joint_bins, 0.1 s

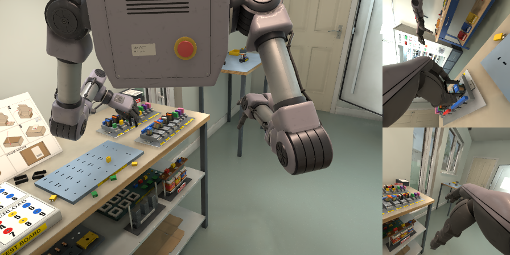R joints -46 12 139 17 -26 17, 316 -240 211, 45 39 -81, 89 -17 42, 96, tips 15 -12 123, 26 105 124, 5 106 125, -16 106 122, -40 102 103. L joints 7 19 99 71 -89 -111, 471 212 136, 46 -30 -83, 37 92 -13, 19, tips 16 -19 126, 22 -66 127, 5 -40 108, -11 -40 66, -27 -38 60. Torso joints 641. Base. Camera -698 -74 655, 90 2 -44, 1 -100 -3

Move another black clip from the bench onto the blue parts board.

128 128 128 128 128 128 255 128 128 128 128 128 128 128 128 128 128 128 128 128 128 128 120 146 129 145 134 122 9 128 128 128 128 128 128 128 128 128 128 128 128 128 128 128 128 128 128 128
